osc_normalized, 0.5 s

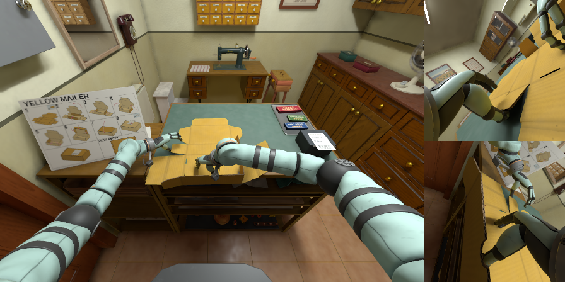R 488 23 16, -3 -3 -100, 61 79 -4, 81, tips 14 -9 104, 18 87 105, 3 91 104. L 637 174 32, 39 -47 -79, -51 61 -61, 52, tips 11 -7 105, 18 -72 106, 3 -72 105. Base. Head 0 40. Camera 115 1 566, 71 0 -70, 0 -100 0

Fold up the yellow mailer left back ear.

[0.081, -0.047, 0.003, -0.015, -0.001, 0.472, -1.00, -0.007, -0.006, 0.000, 0.000, -0.006, 0.004, 0.003, -0.007, 0.003, 0.000, 0.000, 0.000, 0.000, 0.000, 0.000, -0.38, 0.008, 0.001, -0.001, 0.000, 0.000, 0.000, 0.000, 0.000, 0.000, 0.000, 0.000, 0.000, 0.000, 0.000]
